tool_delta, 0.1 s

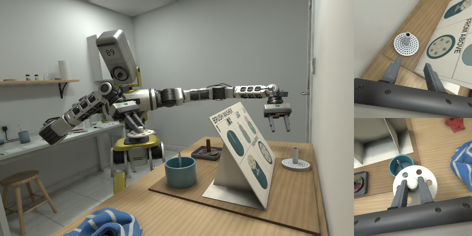R -156 147 733, 59 72 -36, -52 0 -85, 23. L 447 232 867, -14 77 -62, -98 -1 21, 50. Base. Camera 375, -1 16 99, 100 9 0

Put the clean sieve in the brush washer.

R500500500500500500477 L526481544511504490500 B500500500
